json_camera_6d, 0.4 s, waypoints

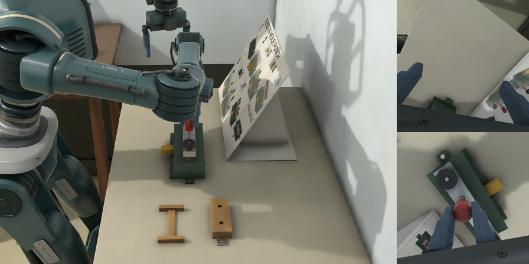R -23 -28 1465, -1 85 52, -95 -17 26, 24. L -94 -247 1719, -1 86 52, 93 -19 32, 110. Base. Camera 1673, 0 -85 -52
{"right": {"position": [-0.023, -0.028, 1.465], "rotation": [-0.316, 0.489, -0.813, -0.949, -0.173, 0.264], "gripper": 0.024}, "left": {"position": [-0.094, -0.247, 1.719], "rotation": [-0.373, -0.482, 0.793, 0.928, -0.187, 0.323], "gripper": 0.110}, "base": [0.000, 0.000, 0.000]}

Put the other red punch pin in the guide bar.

{"right": {"position": [-0.023, -0.020, 1.470], "rotation": [-0.316, 0.490, -0.813, -0.949, -0.173, 0.264], "gripper": 0.018}, "left": {"position": [-0.094, -0.247, 1.719], "rotation": [-0.373, -0.482, 0.793, 0.928, -0.187, 0.322], "gripper": 0.110}, "base": [0.000, 0.000, 0.000]}
